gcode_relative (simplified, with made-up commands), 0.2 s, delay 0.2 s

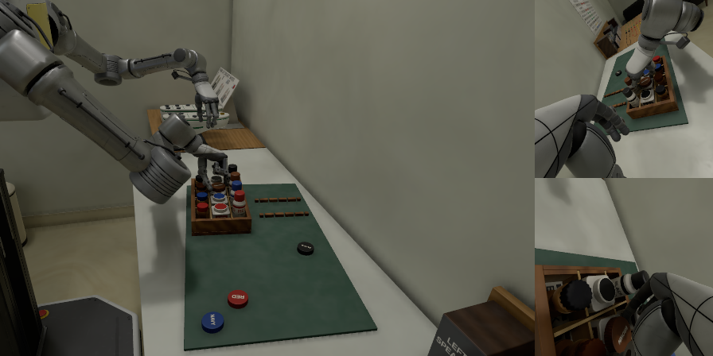R 558 10 87, 16 -39 -91, 92 39 0, 31, tips 13 17 134, 16 80 135, 7 48 68, -12 47 60. L 573 310 211, 0 0 -100, -34 94 0, 60, tips 12 -13 134, 26 -89 136, 7 -89 135, -11 -44 71. Base. Camera 310 -1050 636, 33 84 -43, 94 -34 7

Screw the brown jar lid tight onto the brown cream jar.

T1 G91 G1 X-0.8 Y-0.1 Z6.2 A0.0 B0.0 C11.1 S34.1
T1 M100 (thumb) 0.7 1.3 0.0
T1 M100 (index) 0.0 1.5 0.0
T1 M100 (middle) 0.0 -1.4 8.0
T1 M100 (ring) -0.5 -0.3 4.6
T2 G91 G1 X0.0 Y0.0 Z0.0 A0.0 B0.0 C0.0 S59.8
